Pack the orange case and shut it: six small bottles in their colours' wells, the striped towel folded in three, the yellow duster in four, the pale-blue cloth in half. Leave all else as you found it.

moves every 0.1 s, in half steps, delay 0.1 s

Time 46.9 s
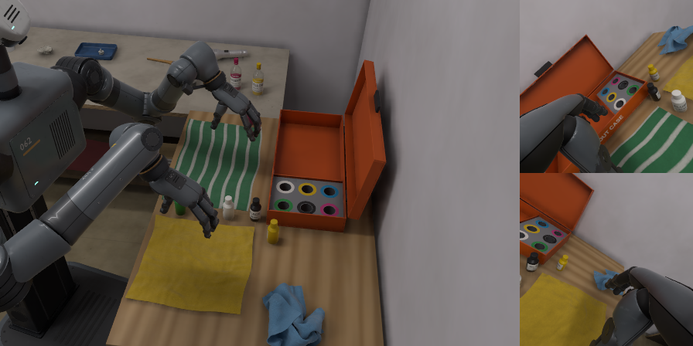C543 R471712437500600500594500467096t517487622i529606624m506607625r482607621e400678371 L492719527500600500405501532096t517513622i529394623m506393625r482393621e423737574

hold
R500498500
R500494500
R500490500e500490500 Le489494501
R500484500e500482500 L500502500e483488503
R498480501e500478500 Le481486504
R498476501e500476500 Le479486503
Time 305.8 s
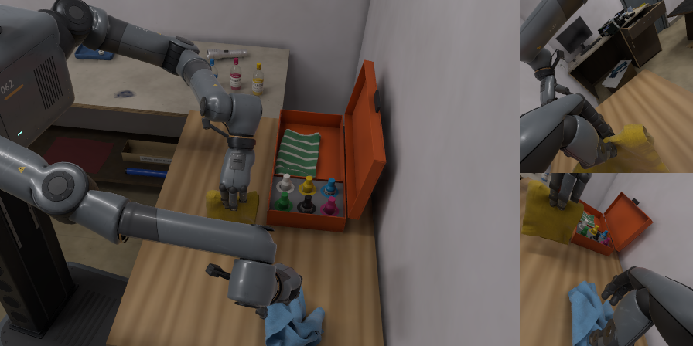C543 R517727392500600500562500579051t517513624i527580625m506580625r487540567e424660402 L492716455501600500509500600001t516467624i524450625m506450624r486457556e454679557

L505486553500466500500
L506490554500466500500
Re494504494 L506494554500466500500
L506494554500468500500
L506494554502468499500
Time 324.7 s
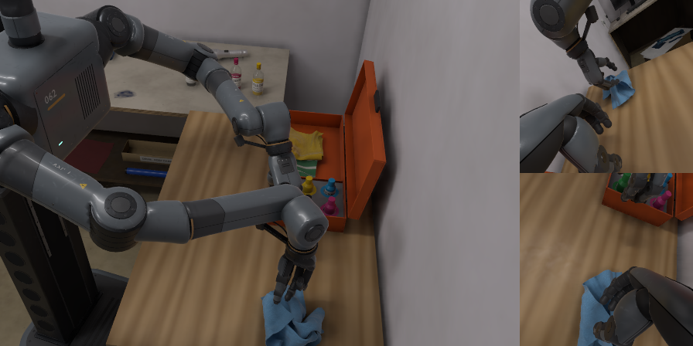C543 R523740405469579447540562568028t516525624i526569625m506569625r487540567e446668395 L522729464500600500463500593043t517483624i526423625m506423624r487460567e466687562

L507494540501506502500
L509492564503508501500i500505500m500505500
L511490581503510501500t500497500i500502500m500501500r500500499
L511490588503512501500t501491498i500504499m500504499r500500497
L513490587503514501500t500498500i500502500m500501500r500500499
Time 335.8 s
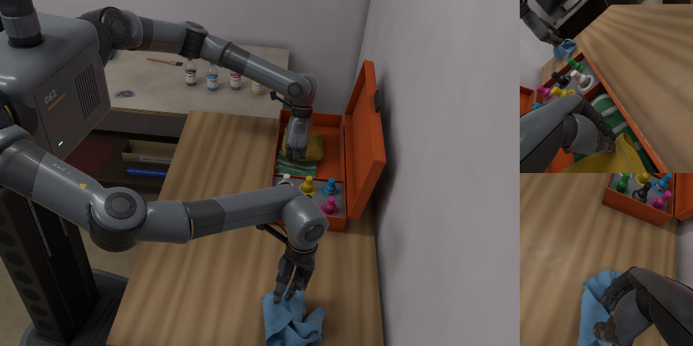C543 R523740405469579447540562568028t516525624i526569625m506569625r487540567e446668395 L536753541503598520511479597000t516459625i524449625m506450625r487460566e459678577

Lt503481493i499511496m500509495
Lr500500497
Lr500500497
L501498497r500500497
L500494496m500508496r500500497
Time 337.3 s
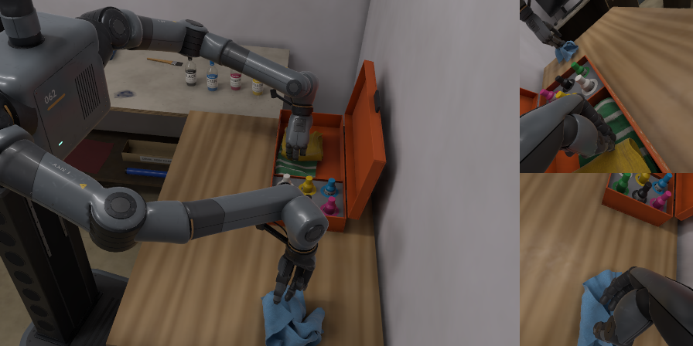C543 R523740405469579447540562568028t516525624i526569625m506569625r487540567e446668395 L536750539503598520511479597000t516459625i524450625m506450625r487458559e459677578

Lr500501505
Lt501497499r500501503
Lt501496499i500495501m500501500
L499496503497500499500t501499499i501494501m500498500r500500501
L500494504494500501500t501507500i501488501m500491500r500500501
L502490508489500501500t501514500i502483501m500485500r500500501
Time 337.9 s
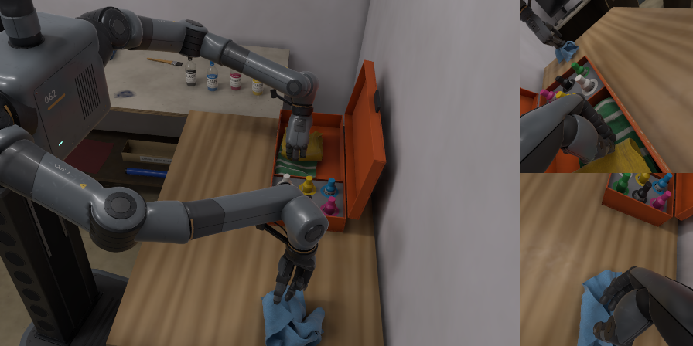C543 R523740405469579447540562568028t516525624i526569625m506569625r487540567e446668395 L536750539503598520511480597000t515460624i524450625m506448625r487460565e459677578

L506486510485500502500t501514500i501485499m500487500r500500501
L505488513485500502500t500509500
L503492514487500501500t500503500
L501500513
L501510511t501499500i500501500
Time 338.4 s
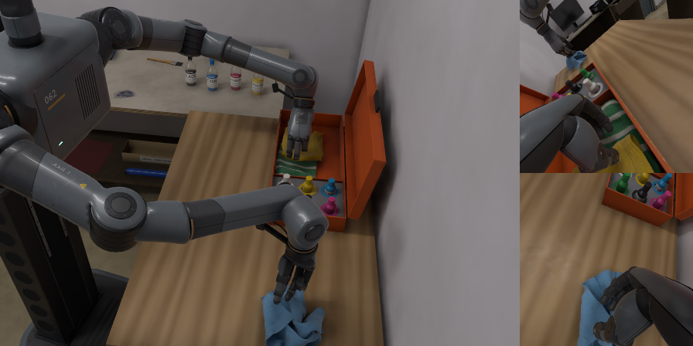C543 R523740405469579447540562568028t516525624i526569625m506569625r487540567e446668395 L537748541501600508512492599026t516475624i525432625m506433625r487460567e459677578

L501516506i500501500
L500518504
L501516502
L500512500
L499506498
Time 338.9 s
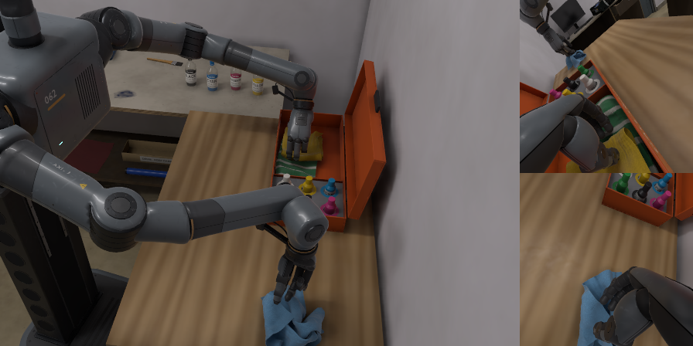C543 R523740405469579447540562568028t516525624i526569625m506569625r487540567e446668395 L538751543501600507511493599025t517474624i525433625m506433625r487460567e460679577

hold
hold
hold
L501502502
L500506500
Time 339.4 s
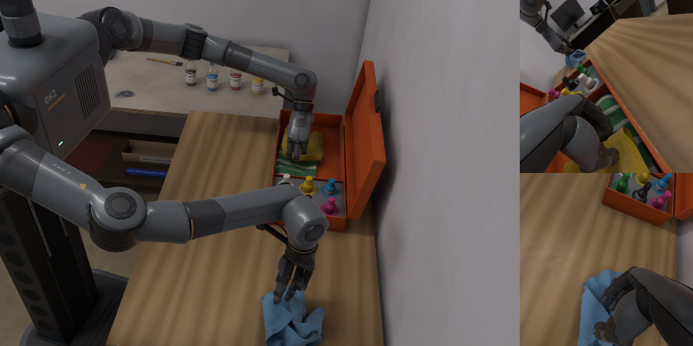C543 R523740405469579447540562568028t516525624i526569625m506569625r487540567e446668395 L538752543501600507511493599025t517474624i525433625m506433625r487460567e460679576

L500508500
L498510501
L500508500
L500506500
L500504500
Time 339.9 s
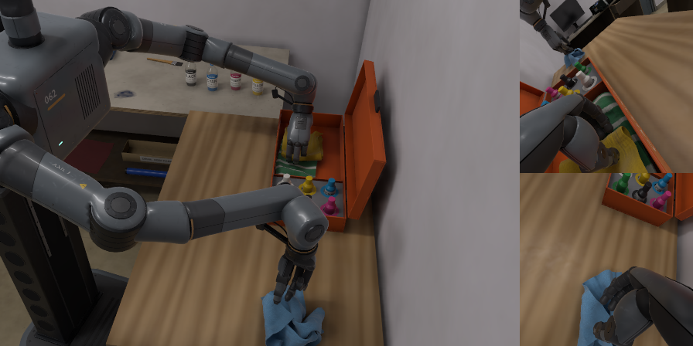C543 R523740405469579447540562568028t516525624i526569625m506569625r487540567e446668395 L538754543501600507511493599025t517474624i525433625m506433625r487460567e460680575

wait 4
L500502500
Lt499500500
hold
hold
L500504500i500499500
hold
Lt500501500
hold
hold
L498504501491500500500i500499500
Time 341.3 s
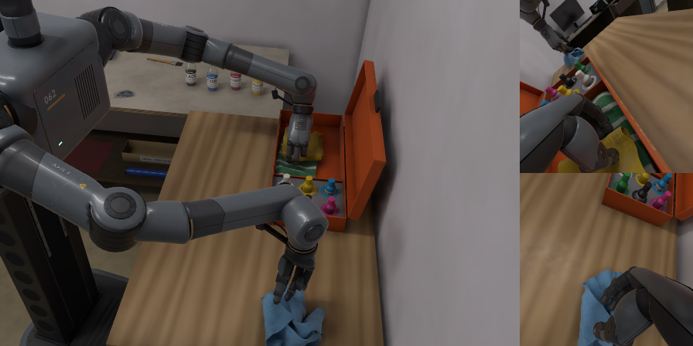C543 R523740405469579447540561568028t516525624i526569625m506569625r487540567e446668395 L538755543501600507511493599025t517474624i525433625m506433625r487460567e460680575

L499506503483500503500
L499504503488500502500
L500506500
hold
Lt501499500i500501500
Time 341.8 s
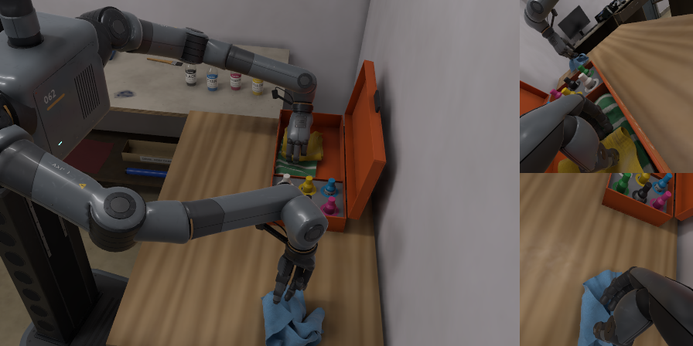C543 R523740405469579447540561568028t516525624i526569625m506569625r487540567e446668395 L538755543500600500512500599026t517475623i525432625m506433625r487460567e460681574

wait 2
L498506497t500495500i500505500m500505500
L498506492e501496502
L497506490t500498500i500505500m500505500
L499506489t501499500i500505500m500505500
L499506489i500505500m500505500
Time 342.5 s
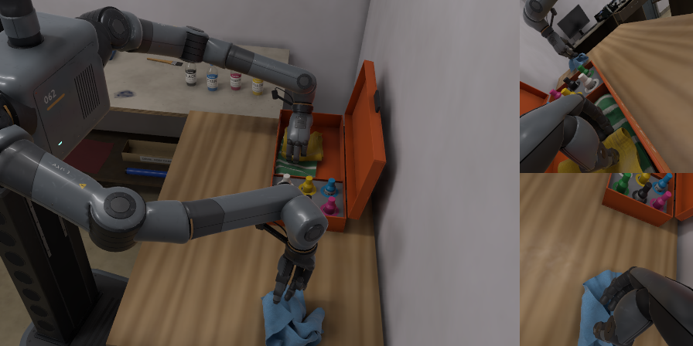C543 R523740405469579447540561568028t516525624i526569625m506569625r487540567e446669395 L537755542500600500512500599021t516475624i525437625m506437625r487460567e461680575

L498506488i500505500m500506500
L498506488i499505500m500506500
L498506488i499505500m500506500
Li499506500m500506500
Li499506499m500506499
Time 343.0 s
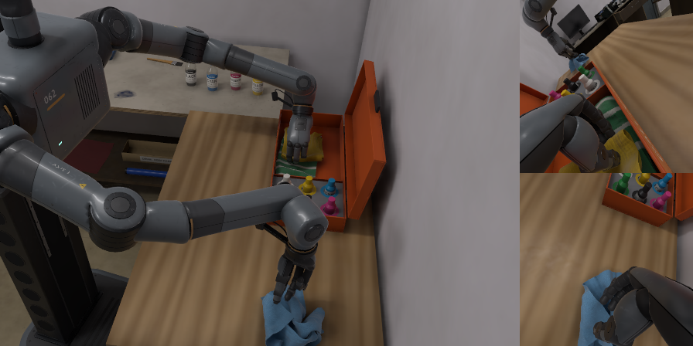C543 R523740405469579447540561568028t516525624i526569625m506569625r487540567e446669395 L537755540500600500511500599016t516478624i524445625m506446625r487460567e460680574

Li499506499m500505499
Lt501486498m500504498r500500499
Lt502478495i499507497m500506496r500500497
Lt502473493i499510496m500509495
Lt502479493r500500497
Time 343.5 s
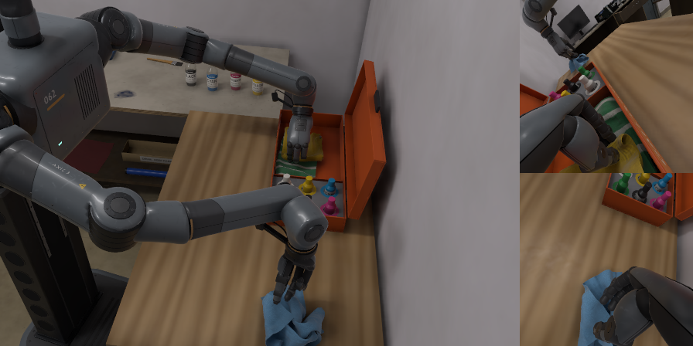C543 R523740405469579447540561568028t516525624i526569625m506569625r487540567e446669395 L537755539500600500512500599002t517471624i524452624m506452624r487460565e460681574

Lm500508496r500500497
Lt502482494i499510496m500508496r500500497
Lm500509496r500500497
Lt502481494i499511496r500500497
hold
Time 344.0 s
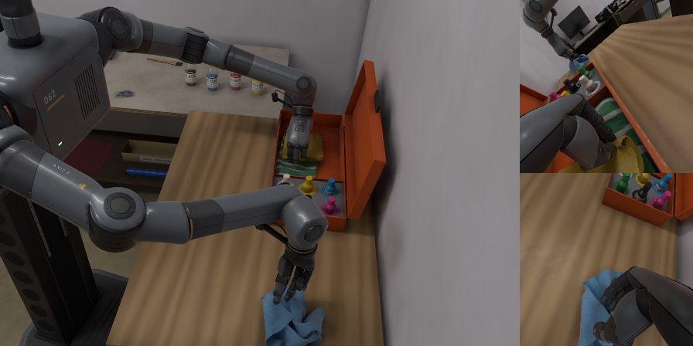C543 R523740405469579447540561568028t516525624i526569625m506569625r487540567e446669395 L537755539500600499512501599000t516467623i524452624m506454624r487460561e461681574

L498502501502500499500t502480493r500499498
L500500500504500500500
L499496498505500502500r500499499
L499490494507500501500r500499499
L499488494508500498500r500499499
